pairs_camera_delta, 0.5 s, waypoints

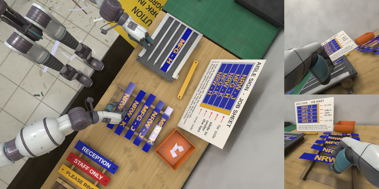R -112 63 1019, 30 -43 85, 84 54 -3, 4, tips 22 40 153, 24 73 154, 9 55 87. L 30 -243 960, 50 40 77, -67 -38 63, 0, tips 29 -54 100, 26 -59 153, 8 -54 93. Base. Camera 1041, 0 -8 -100

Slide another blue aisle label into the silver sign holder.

R: position x=+0 y=+0 z=+0 grip=-2 thumb thumb_x=+0 thumb_y=+1 thumb_z=+0 index index_x=+0 index_y=-2 index_z=+0 middle middle_x=+0 middle_y=+0 middle_z=+0 | L: position x=+0 y=+0 z=+1 thumb thumb_x=+1 thumb_y=-1 thumb_z=+0 index index_x=-1 index_y=-1 index_z=+0 middle middle_x=+0 middle_y=+0 middle_z=+0 | base forward=+0 left=+0 turn_left=+0.0
